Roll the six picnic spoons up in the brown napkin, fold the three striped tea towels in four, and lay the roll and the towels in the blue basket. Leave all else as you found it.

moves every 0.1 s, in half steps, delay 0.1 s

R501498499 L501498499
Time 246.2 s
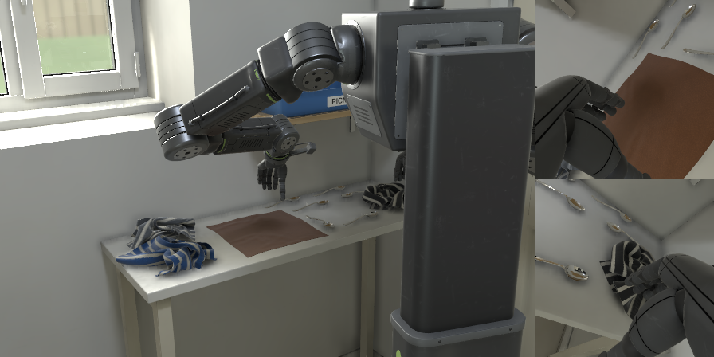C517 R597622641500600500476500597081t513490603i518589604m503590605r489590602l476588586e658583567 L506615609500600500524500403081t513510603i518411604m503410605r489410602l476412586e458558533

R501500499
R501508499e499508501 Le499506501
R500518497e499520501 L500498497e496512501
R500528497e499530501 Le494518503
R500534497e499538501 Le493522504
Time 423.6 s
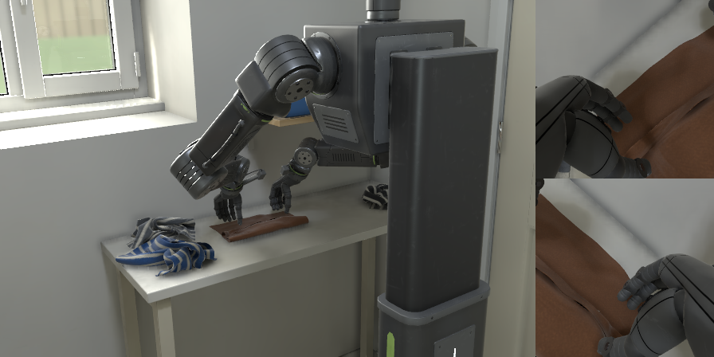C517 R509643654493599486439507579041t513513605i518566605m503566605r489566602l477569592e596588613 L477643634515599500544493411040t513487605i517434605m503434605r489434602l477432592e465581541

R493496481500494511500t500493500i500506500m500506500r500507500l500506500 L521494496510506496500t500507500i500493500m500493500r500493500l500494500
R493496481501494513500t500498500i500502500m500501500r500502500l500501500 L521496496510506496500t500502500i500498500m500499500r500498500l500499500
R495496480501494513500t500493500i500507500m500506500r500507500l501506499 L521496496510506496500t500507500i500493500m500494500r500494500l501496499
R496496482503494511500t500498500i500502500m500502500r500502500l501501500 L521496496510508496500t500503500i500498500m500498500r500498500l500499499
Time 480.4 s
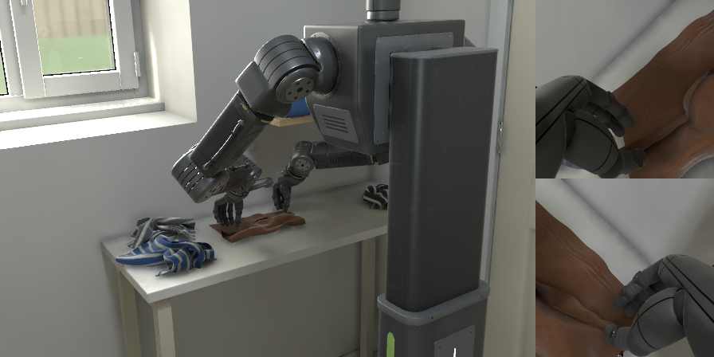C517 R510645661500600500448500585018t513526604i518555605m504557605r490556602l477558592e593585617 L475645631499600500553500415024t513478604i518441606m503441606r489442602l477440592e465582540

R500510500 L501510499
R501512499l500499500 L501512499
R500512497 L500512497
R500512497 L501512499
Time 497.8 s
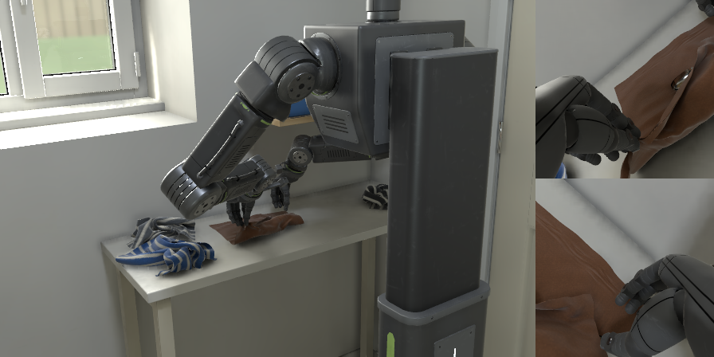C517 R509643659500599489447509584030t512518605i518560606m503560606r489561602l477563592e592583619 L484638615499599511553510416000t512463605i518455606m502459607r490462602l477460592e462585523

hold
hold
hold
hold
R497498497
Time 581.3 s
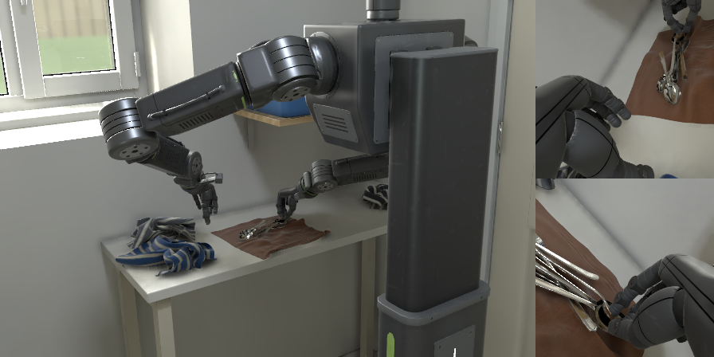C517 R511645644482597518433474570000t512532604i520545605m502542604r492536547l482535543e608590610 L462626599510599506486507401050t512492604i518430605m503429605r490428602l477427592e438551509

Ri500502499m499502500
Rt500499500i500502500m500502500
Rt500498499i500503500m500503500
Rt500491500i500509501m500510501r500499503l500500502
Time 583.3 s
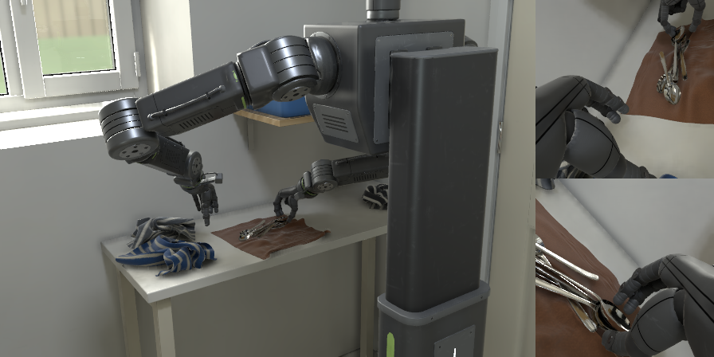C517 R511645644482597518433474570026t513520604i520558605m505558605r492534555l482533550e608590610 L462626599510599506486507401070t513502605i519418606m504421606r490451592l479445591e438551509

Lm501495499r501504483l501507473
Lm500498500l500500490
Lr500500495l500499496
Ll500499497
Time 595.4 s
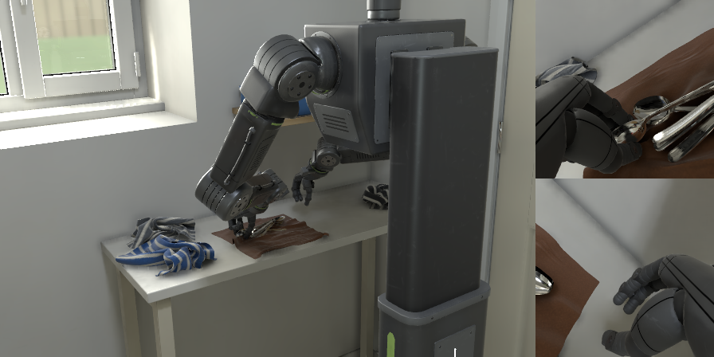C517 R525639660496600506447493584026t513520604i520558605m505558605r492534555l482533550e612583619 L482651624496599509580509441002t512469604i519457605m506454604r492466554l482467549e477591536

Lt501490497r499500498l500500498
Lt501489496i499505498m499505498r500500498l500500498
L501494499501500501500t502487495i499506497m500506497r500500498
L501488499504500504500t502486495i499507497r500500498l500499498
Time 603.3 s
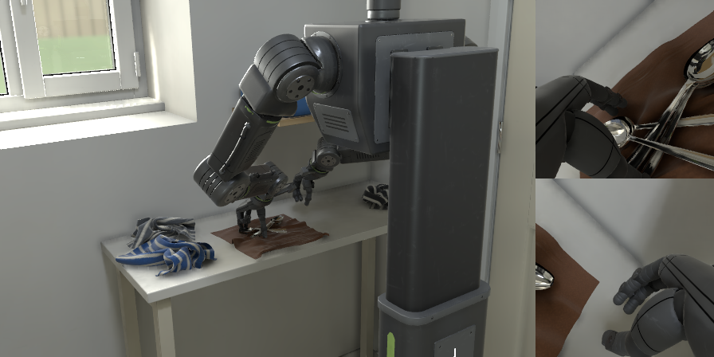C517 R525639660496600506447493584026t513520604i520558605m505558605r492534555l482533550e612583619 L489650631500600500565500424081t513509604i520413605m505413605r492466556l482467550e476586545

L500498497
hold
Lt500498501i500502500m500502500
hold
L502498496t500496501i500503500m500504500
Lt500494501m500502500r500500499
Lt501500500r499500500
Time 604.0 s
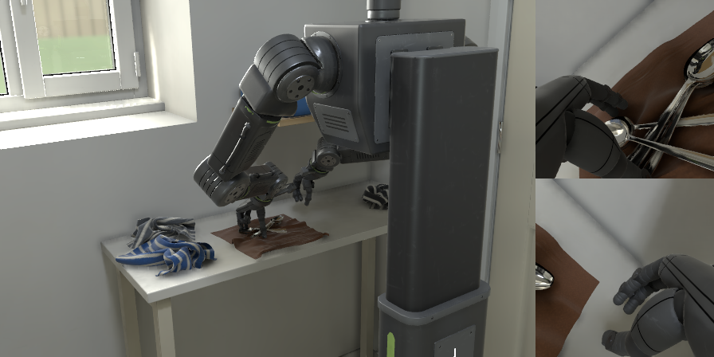C517 R525639660496600506447493584026t513520604i520558605m505558605r492534555l482533550e612583619 L489650631500600500564500424078t513507604i520416605m505415605r492466556l482467550e476586545

Lt500498500i500503500m500503500
L502498496i500505500m500505500
Lt500498499
L502498496t500498499i500504500m500505500r501500500
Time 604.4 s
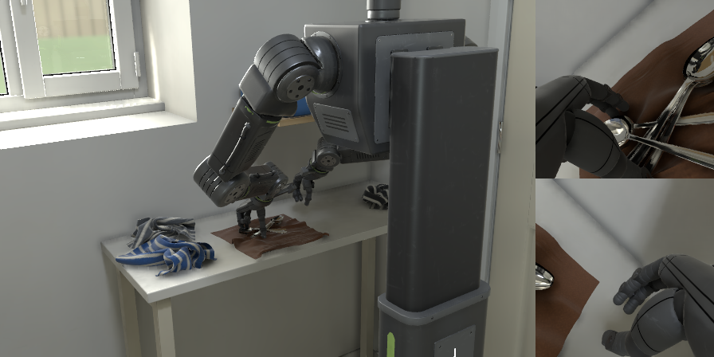C517 R525639660496600506447493584026t513520604i520558605m505558605r492534555l482533550e612583619 L489650631500600500565500424071t513503605i520420605m505419605r491466555l482467550e476586545

Lt500497500
L502498496t500495500i500505500m500505500
Lt500495500m500504500
Lt500496500
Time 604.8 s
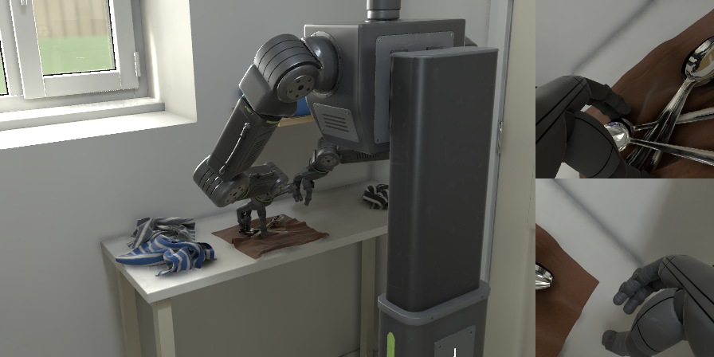C517 R525639660496600506447493584026t513520604i520558605m505558605r492534555l482533550e612583619 L489650631500600500564500424063t513500605i520424605m505424605r492466556l482467550e476586544

hold
Lt500494500i500504500m500504500r500500498l500500499
Ll500500498
Lt500495500i500504500m500504500r500500497
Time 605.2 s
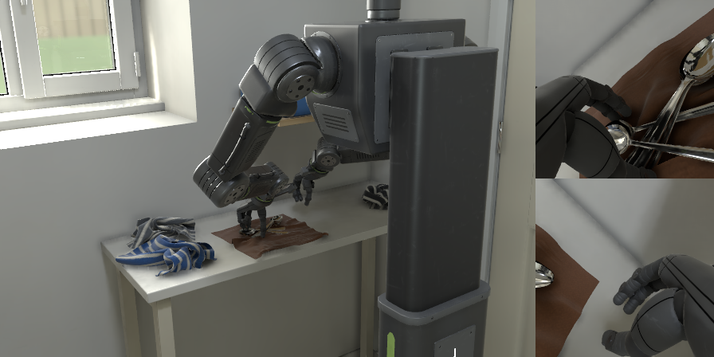C517 R525639660496600506447493584026t513520604i520558605m505558605r492534555l482533550e612583619 L489650631500600500564500424055t513495605i520428605m505427605r492466555l482467550e476586544

L502498496t500495500i500504500m500504500l501500498
Lt500495500i500504500m500504500r500500498l501499498
L502500496t500495500i500504500m500504500r499500498
Lt500495500i500504500m500505500l500499499
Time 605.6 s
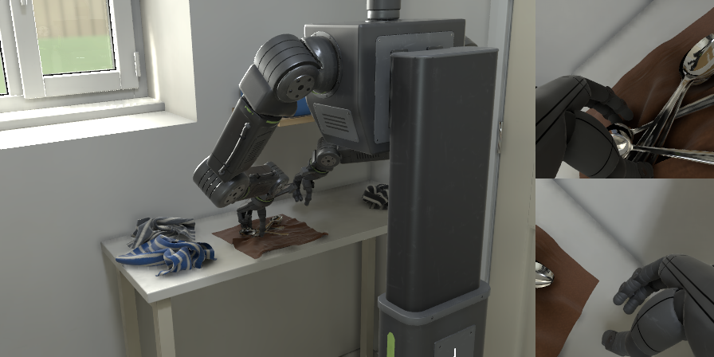C517 R525639660496600506447493584026t513520604i520558605m505558605r492534555l482533550e612583619 L489650630500600500564500424044t513489605i520433605m505431605r492466552l483467547e476587544

Lt500496499i500504499m500505499r500499498l500499499
Lt500501500i500499500m500501500r500500504l500500503
Li500497500l500500503
Lt500503500
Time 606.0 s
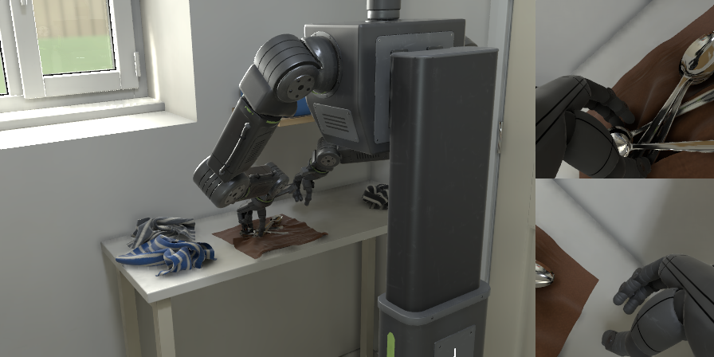C517 R525639660496600506447493584026t513520604i520558605m505558605r492534555l482533550e612583619 L489650630500600500564500424037t513485604i520437605m505435605r492466551l482466546e476587544

Lt500501500r500500502l500500501
hold
hold
L500498497t500503500i500497500m500497500l500501501
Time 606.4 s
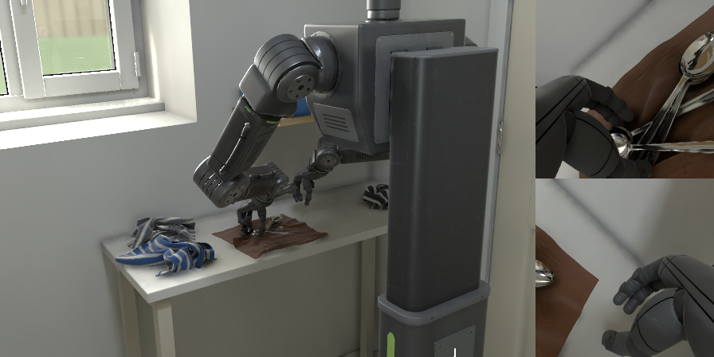C517 R525639660496600506447493584026t513520604i520558605m505558605r492534555l482533550e612583619 L489650630500600500564500424041t513487604i520434605m505434605r492466556l482466549e476587544

L500496497
L500494497500502500500t500505500i500495500m500494500
L500490497t500502500i500498500m500498500
L499486499t500505500i500496500m500496500
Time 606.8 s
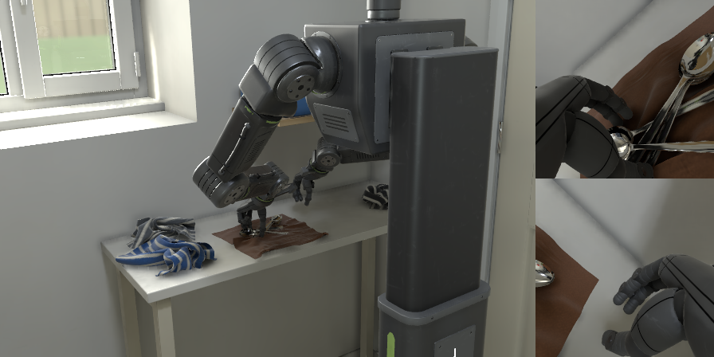C517 R525639660496600506447493584026t513520604i520558605m505558605r492534555l482533550e612583619 L489650630500600500564500423049t513491604i520430605m505430605r492466556l482467550e475587544

L499480499t500502500i500498500m500498500
L494476497501502501500t500504500i500496500m500496500
L492474497t500502500i500498500m500498500
L482476495503506500500t500505500i500495500m500495500e473488492
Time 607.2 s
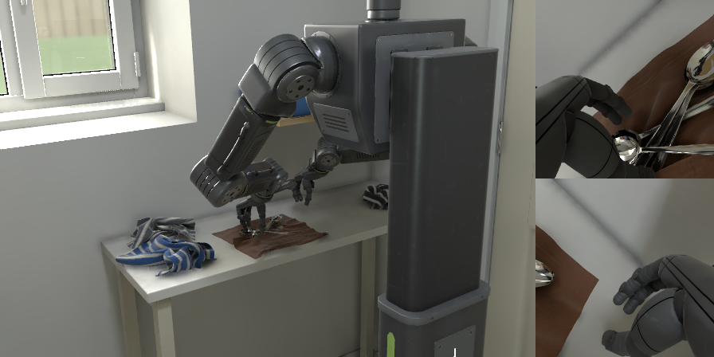C517 R525639660496600506447493584026t513520604i520558605m505558605r492534555l482533550e612583619 L489647630499600500563501423055t513495604i520426605m505427605r492466556l482467550e474586543

L473478492504508499500t500502500i500498500m500498500e466484488
L462480489506512497500t500506500i500495500m500494500
L456482489506514497500t500503500i500498500m500498500
L451484486504516496500t500506500i500494500m500494500
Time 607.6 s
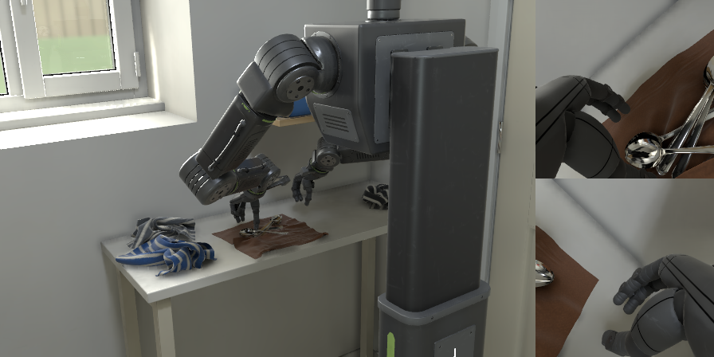C517 R525639660496600506447493584026t513520604i520558605m505558605r492534555l482533550e612583619 L484643629500600503559502420065t513499605i520422605m505422606r492466556l482467550e469584541

L452486487504514496500
L465490489504510496500
hold
hold
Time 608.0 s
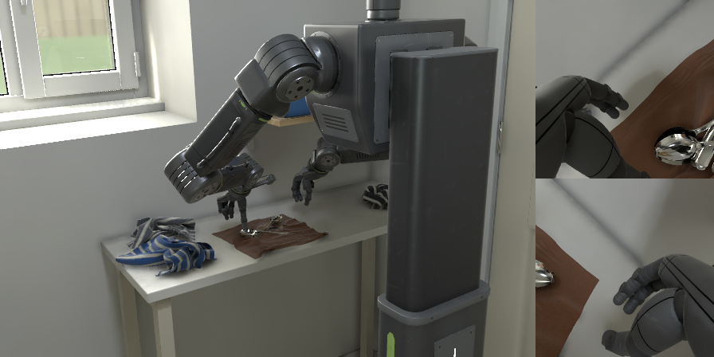C517 R525639659496600506447493584026t513520604i520558605m505558605r492534555l482533550e612583619 L477641627503600505553503415074t512504604i520417605m505417606r492466556l482467550e462581536

hold
hold
Lt500501500i499499500m500499500
Lt500503500i499497500m500498500r500502510l501501503
Lt500505499i498495499m499495500r499492532l501499522
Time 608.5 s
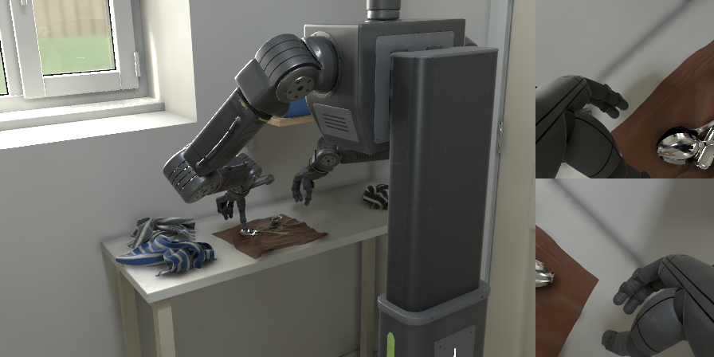C517 R525639660496600506447493584026t513520604i520558605m505558605r492534555l482533550e612583619 L476641627503600506553503415075t512504604i520417605m505417606r492466556l482467550e462581535

Lt500505499i498496499m498494500r498467545l498480539
Li499497499r498445534l493451533
Lr499457515l493450515
Ll497464497
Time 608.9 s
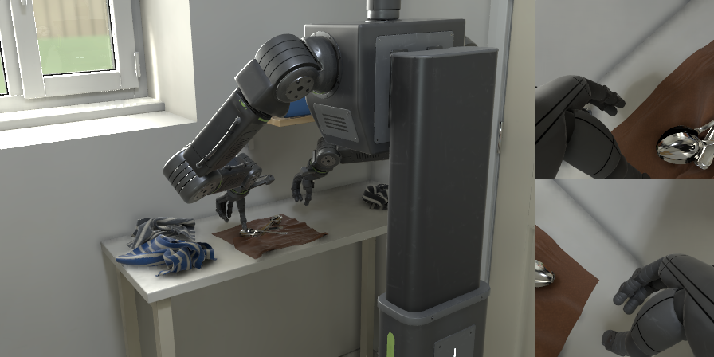C517 R525639659496600506447493584026t513520604i520558605m505558605r492534555l482533550e612583619 L476641627503600506553503415081t512510603i518412604m504411606r490438602l479449589e462581535

Lr500489498l500487495
Ll500494497
Rt500496501i500505502m500502501r500499501
Rt500487502i499515503m500510502r500498510l501498505 Lr500498500l500498499
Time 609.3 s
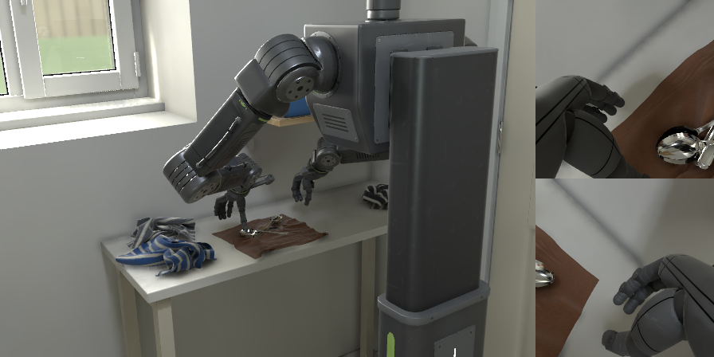C517 R525639659496600506447493584026t513520604i520558605m505558605r492534555l482533550e612583619 L476641627503600506553503415081t512510603i518411604m503411606r490412602l476414587e462581535

Rt500477501i498521501m499520502r498510534l501500522
Rt500474498i498524497m499522501r496540545l497520539
Rt500481497m499521498r496554534l493550532
Rr500541513l493551514
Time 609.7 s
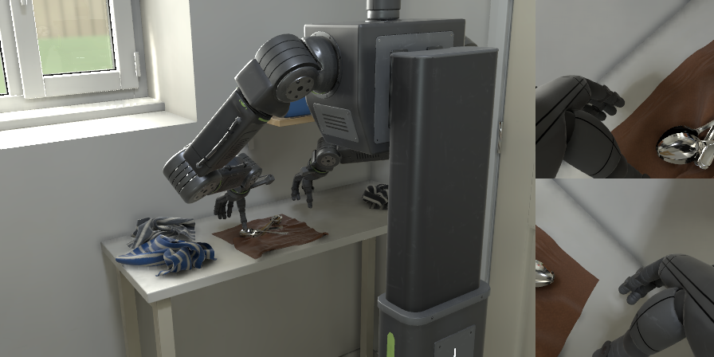C517 R525639659496600506447493584067t512499606i519580607m504576608r490543590l483533573e612583619 L476641627503600506553503415081t512510603i518411604m503411606r489410602l476412586e462581535

Rr501522500l497535497
Rr501510498l500513496
Rt500502501i499498501m499498500r500503499 L500498500t500498501i500503501m500503500r500503500l500502501
R494500500t500505501i499495501m500499500 L497500503t500496501i500505502m500501500
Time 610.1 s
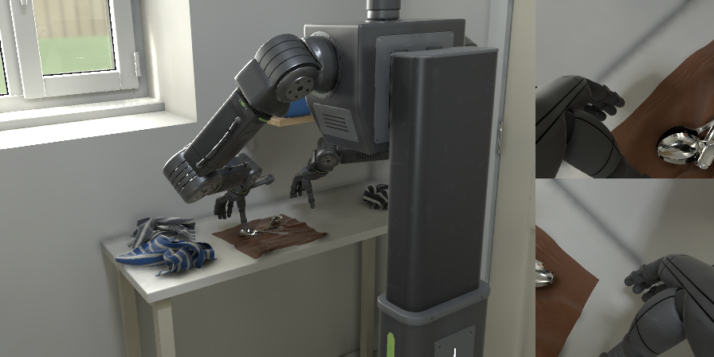C517 R525639659496600506447493584081t512489603i518589604m504589605r489587603l476585587e612583619 L476641627503600506553503415081t512510603i518411604m503411606r489410602l476412586e462581535

R489502503t500502501m500498500l500499501 L494500505499500501500t500498500i500505501m500501499r500502500
R482504504497500500500t500502501i500498501m500499500r500497500 L491502505t500498501i500502501m500499500r500504500l500502501
R480506505t500506502i500498501m500498500r500494500l500497501 L491502508t500495501i500503500m500501500r500506500l500504502
R480506505t500501500i500498500m500498500r500499500l500499500 L491502508499500501500t500499501i500502500m500503500r500501500l500499500
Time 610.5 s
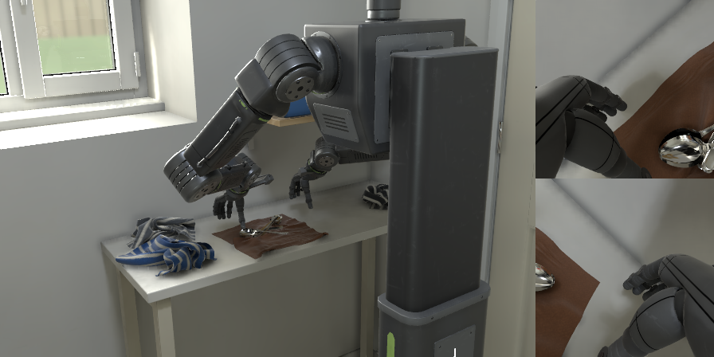C517 R524639660496600506447493584080t512493604i517584605m504587605r489586602l477584588e610583619 L476641628502600505553503415081t512508604i518416606m503412605r490413602l476414587e462580536

R482506504t500504500i500497500m500495500r500496500l500499501 L491502508t500497500i500504499m500508500r500504500l500502501
R482504504i500498499m500495500r500496500l500497502 L491500508t500499500i500503500m500505500r500505500l500504502
R482504504499500501500t500504500i500497500m500495500l500494503 L488502508499500501500t500496500i500504500m500505500r500504500l501507503
R482504504497500500500t500504500i500496500m500495500r500496500l500498501 L488500508t500492500i500505500m500505500r500505500l501506503
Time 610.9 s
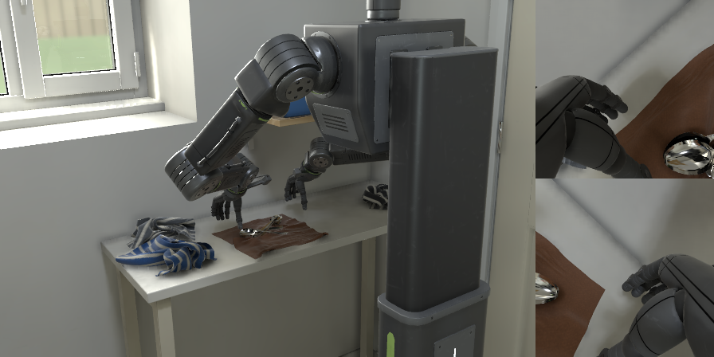C517 R520641661497600505447494584072t513498605i517581606m504583605r489581602l476582589e606583619 L474642630502600504553502415073t512505604i518420605m503418605r490419602l476417588e462580538

R482506504i500496500m500495500r500496500l500496501 L490502507t500492499m500505500r500505500l500502501
R482506504t500503500m500495500r500495500l500496501 L491502508499500501500t500493499i500504500m500505500l500504501
R480504505t500505500i500497500m500495500r500495500 L491502508t500497500i500505500m500505500r500505500l500506501
R480504505499500501500t500503500i500496500m500495500r500495500l500496501 L491502508t500496500i500505500m500505500r500505500l500505501
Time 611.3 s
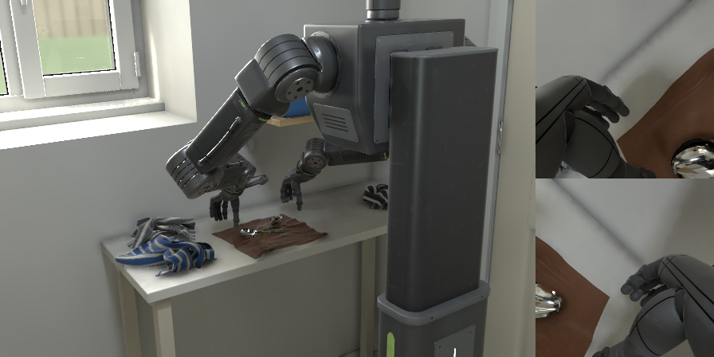C517 R517642662497600503447496584062t513502605i517576606m504577605r490576602l477576591e602583619 L472643632501600503553502415059t513495605i518425605m503423605r490425602l477423591e463580539

R483506505497500500500t500505500i500494500m500495500r500495500l500494500 L491502508499500501500t500496500i500504500m500505500r500505500l500506500
R482506504i500496500m500495500r500495500 L493502507i500505500m500505500r500505500
R482506504499502499500t500505500i501495500m500495500r500495500l500495500 L493504507t500496500i500505500m500505500r500505500l500505500
R480506502499502499500t500509500m500495500r500495500l500496500 L494506505499500501500t500496500i500505500m500505500r500505500l500503500
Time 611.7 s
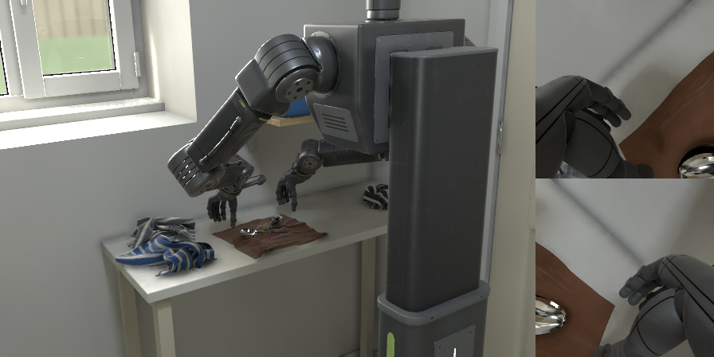C517 R513643663497600502447497585051t513507605i517571606m504570605r490569602l477569591e597583619 L470643633501600502553501415047t513491605i518432605m503430605r490432602l477432592e464579541

R482506501499500499500t500510500i500494500m500495500r500495500l500494500 L494506505t500496500i500505500m500505500r500505500l500505500
R482508501499500496500t500508500i500495500m500495500r500495500 L496506507499500501500t500496500i500505500m500505500r500505500l500504500
R483508502i500495500m500495500r500495500l500494500 L496508504499500501500t500494500i500505500m500505500r500505500l500505500
R482508504499500496500t500505500i500494500m500495500r500495500 L497508506t500496500i500505500m500505500r500505500l500504500
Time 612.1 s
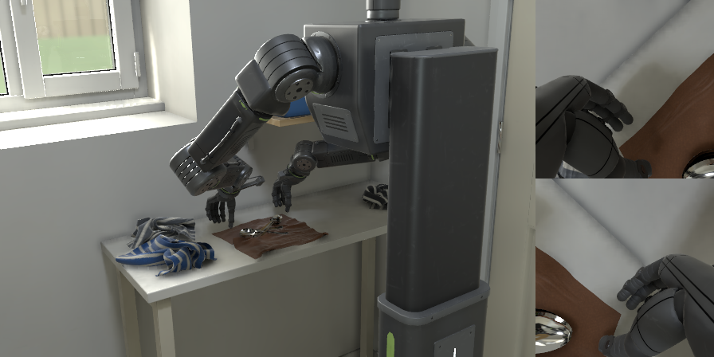C517 R510645664498600501447498585036t513516605i518565606m504564605r490564602l476563592e593583619 L469644635500600501553501415038t513487605i518437605m504436605r490437602l477436592e464579543

R482506501i500494500m500495500r500496500 L496508504497500500500t500496500i500504500m500505500r500504500
R489504500t500502500i500498500m500499500r500497500 Lt500495500m500504500l500502500
Rt500508498i500495499m500497499 L499502501t500498500m500501500
R500498500500500500500t500501500i500498500m500498500 Lt500494499i500504500m500501500
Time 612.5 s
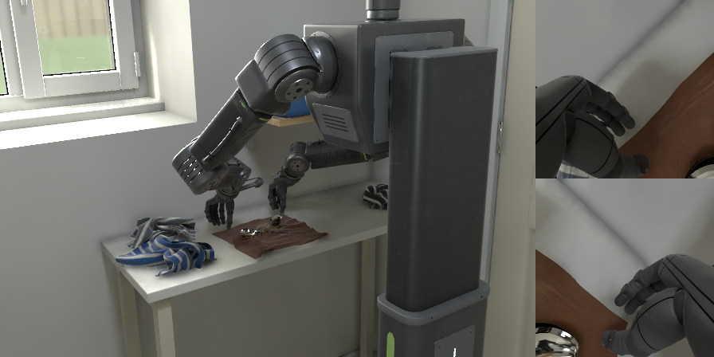C517 R507646664500600500447500585026t513520605i518559606m504559605r490558602l476559592e588583618 L468646636500600500553500415027t513482605i518443605m504442605r490442602l477440592e465579544

R501498499 L501498499t500499500i500501500
Lt500499500i500499500
Rt500499500 Li500498500
hold
hold
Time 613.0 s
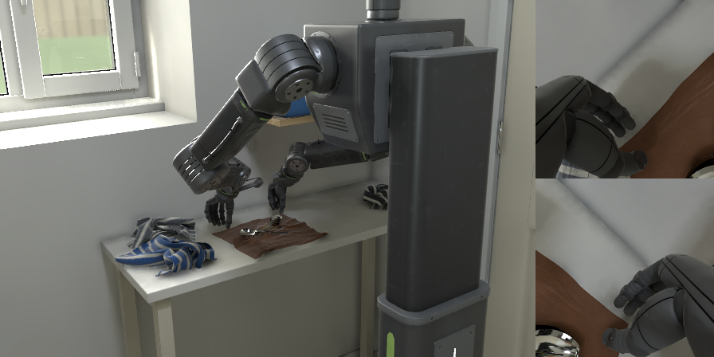C517 R506646664500600500447500585023t513522605i518557606m504557605r490557602l476559592e588582618 L468646636500600500553500415023t513479604i518443605m504443605r490442602l477441592e466579545

R501506499 L501506499
R501514499 L501512499
R501518499 L501518499501498501500
R501518499 L501518499
R500512497 L503514497
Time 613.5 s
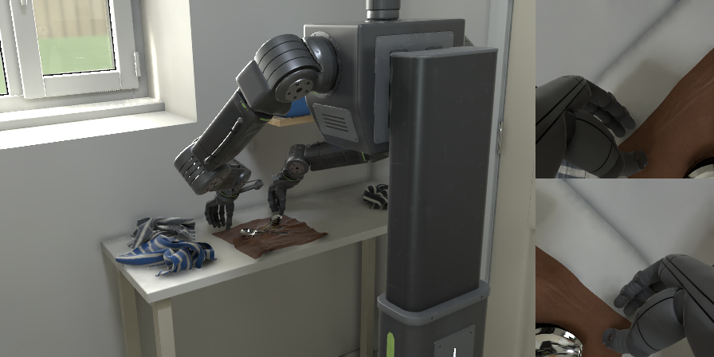C517 R507648664500600500447500585023t513522605i518557606m504557605r490557602l476559592e587583618 L468648636500600500553500415023t513479604i518443605m504443605r490442602l477441592e466580545

hold
hold
hold
R504502496 L501500499
R507504493 L502502496499502499500
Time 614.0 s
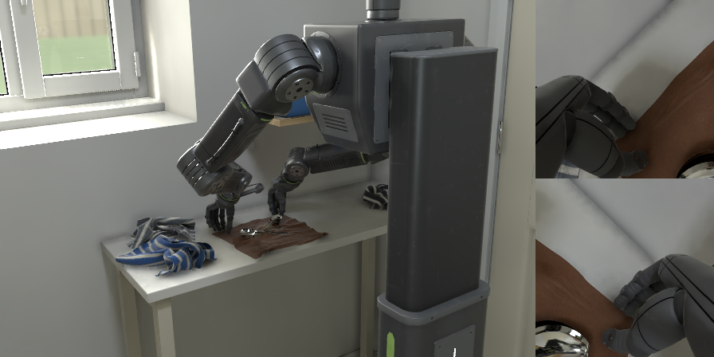C517 R506650664500600500447500585023t513522605i518557606m504557605r490557602l476559592e586583617 L468650636500600500553501415023t513479604i518443605m504443605r490442602l477441592e468580545

hold
hold
L501498499
hold
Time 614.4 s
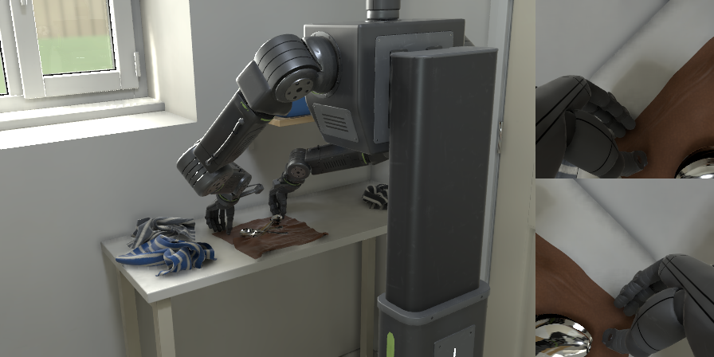C517 R507651664500600500447500585023t513522605i518557606m504557605r490557602l476559592e587584617 L468650636500600500553500415023t513479604i518443605m504443605r490442602l477441592e467580545

hold
R501500499 L501500499
R501502499 L501502499
R501504499 L501504499
R501506499 L501506499
R501506499 L500506497
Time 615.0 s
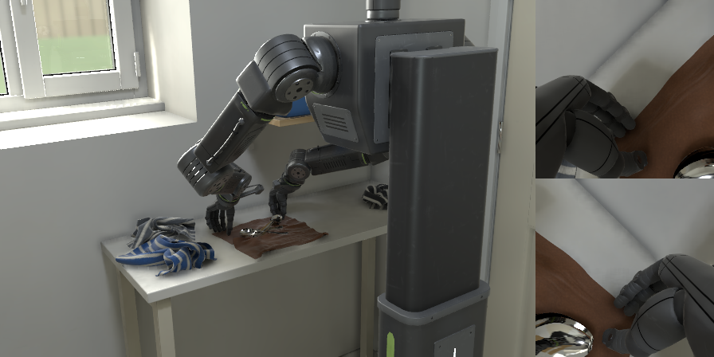C517 R507651664500600500447500585023t513522605i518557606m504557605r490557602l476559592e587584617 L468651636500600500553500415023t513479604i518443605m504443605r490442602l477441592e468580545

R503508497 L500508497
R501506499
Rm499500500
Rt500499500 L500506497
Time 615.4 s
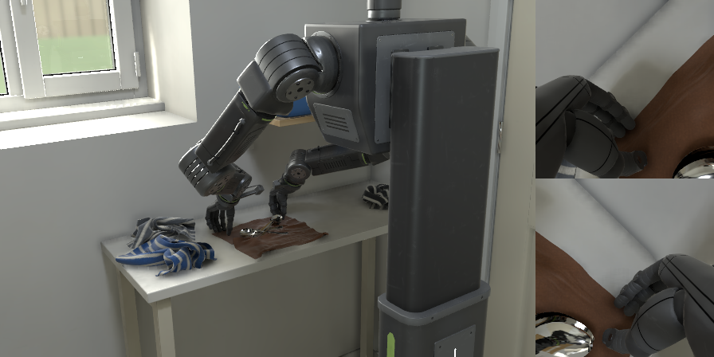C517 R507651664500600500447499585023t513522605i518557605m503557605r490557602l476559592e586584617 L468651636500600500553500415023t513479604i518443605m504443605r490442602l477441592e468580546

hold
Rm500501500
Ri500501500
R503504497t500505500i500495500m500495500r500495500l500495500 Lt500495500i500505500m500505500r500505500l500505500
Rm500495500 L500504497
Rt500505500i500495500m500495500r500495500l501495500 Lt500495500i500505500m500505500r500505500l500505500
Rt500505500i500494500m500495500r500494500l501495500 L500506497t500495500i500505500m500505500r500505500l500505500
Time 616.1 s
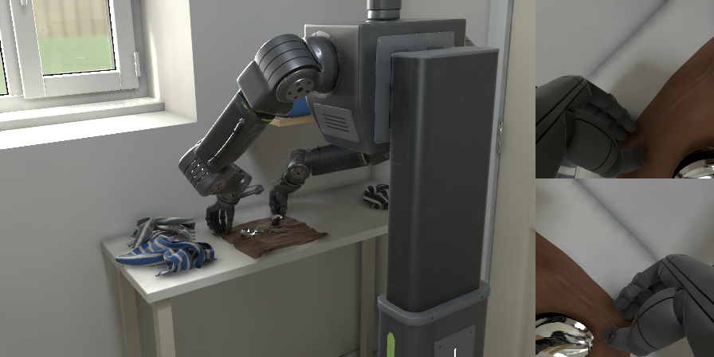C517 R507651664500600500447500585016t512525605i518553605m503553605r490553602l476555592e586584617 L468651636500600500553500415016t513475605i518447605m504447605r490447602l476445592e468581546

R501506499t500505500i500495500m500495500r500495500l500495500 Lt500495500i500505500m500505500r500505500l500505500
Rt500505500i500494500m500495500r500494500l500495500 Lt500495500i500505500m500505500r500506500l501505500
Rt500505500i500494500m500495500r500494500l500495500 L500504497t500494500i500506500m500505500r500506500l501505500
R501504499t500506500i500494500m500495500r500494500l500495500 Lt500494500i500505500m500505500r500506500l500505500
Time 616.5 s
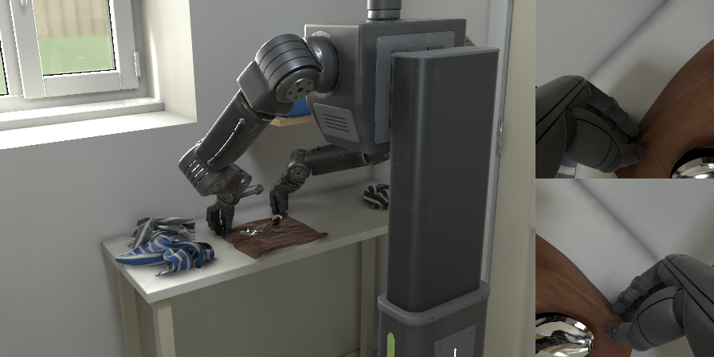C517 R507651664500600500447500585006t512529605i518547606m503547605r490547603l477549592e586584617 L468651636500600500553500415006t512472605i517452606m504453605r490453603l477451592e468580546

Rt500507500i500493499m500495500r500494500l500495500 L499506499t500493500i500506500m500505500r500506500l500505500
R501506499t500507499i500493498m500494499r500494500l500495500 Lt500493500i500506499m500505500r500506500l500505500
Rt500503499i500494498m501493499l500495500 Lt500491499i500506498m500505500l500505500
R501506499t501512496i499495498m501497498 Lt501487496m500503499
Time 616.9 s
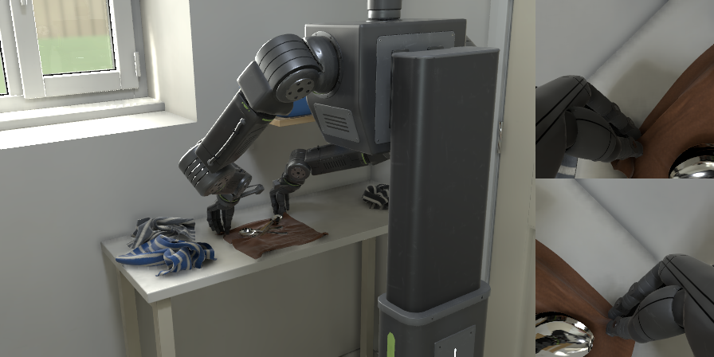C517 R507651663500600500447500585000t512531606i518542605m503542606r489540603l476543592e586584617 L468651636500600500553500415000t512468606i518456606m503457606r490460603l477457592e468580546

Rt503526490i498488495m501495497 L500506497t503471489i498515494m501508496
Rt505538480i497482491m501492495l501499500 Lt505458478i497521489m501511493
Rt506541476i497479489m501490494 Lt506456475i496523488m501512493
Rm500489494 Lm500513493
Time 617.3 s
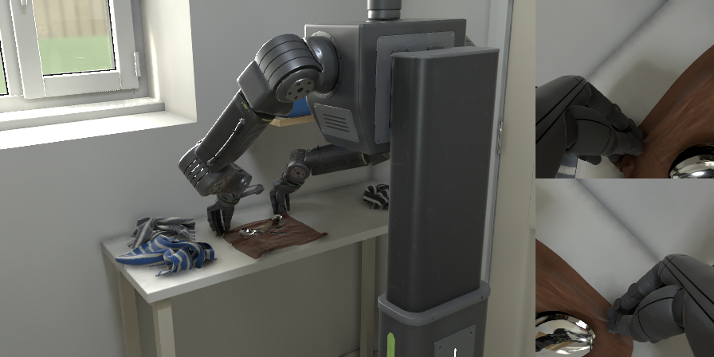C517 R507651663500600500447500585000t513534605i519540605m505543605r490538603l477540592e586584617 L468651636500600500553500415000t512466606i519457606m504458606r490462603l476460592e468580546

Rt506539476i496480489 Lm501513493
Rt506539476i497479488 L497506497i496524487
Lt506458475
Rt506539476
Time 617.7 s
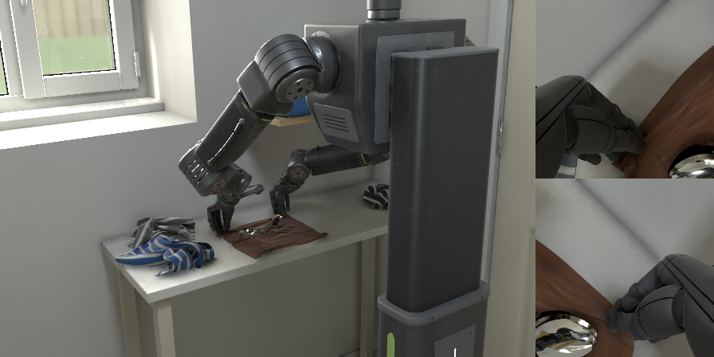C517 R507651663500600500447500585000t512535605i518541605m504543605r490538603l477540592e586584617 L468651636500600500553500415000t513465606i519457606m504459606r490462603l476460592e468581546

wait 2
R504500499501500501500 L497502500500500503500
R504494499504500502500 L496496501504500504500
R504490499506500503500 L493492504505498506500
R506486497507502504500 L493488501507498504500
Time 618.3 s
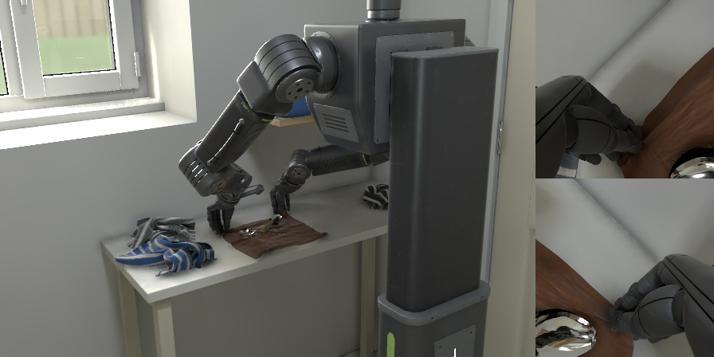C517 R507651663499600501447499585000t512536605i518541605m504543606r490538603l477540592e587584617 L468651636499600501552501415000t513465606i519457606m504460606r490462603l476460592e468581546

R506482495507500504500 L494484500507498504500
R507482493507500504500 L497482497508500506500
R509482495508500503500 L499480496508500506500
R507482496510500505500 L500482494508500506500
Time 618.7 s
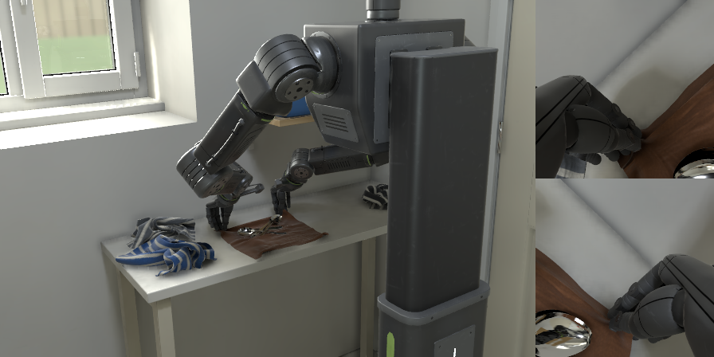C517 R508648663497600505447494585000t512536605i518542605m504543606r490538603l477540592e590585616 L467648637496600505553507416000t513463605i519456606m504463604r490462603l476460592e467581544

R507482496511500506500 L499482493508500506500
R509482495510500507500 L500482492510500507500
R509482492508500506500 L502484490510500507500
R509482492510500505500 L503484489510500507500
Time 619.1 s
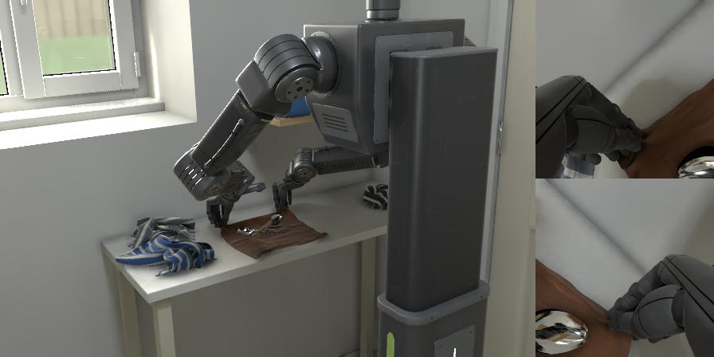C517 R508645662493599511447487584000t512536605i518542605m504543606r490538603l477540592e594586615 L467645636493599511553513416000t513463605i519456606m504463604r490462603l476460592e466582541

R510484490511500506500 L502484487510500507500
R510486490511502506500 L503486486511500506500
R512488489511502506500 L505486485511500506500
R510488488511500506500 L506488486510500507500
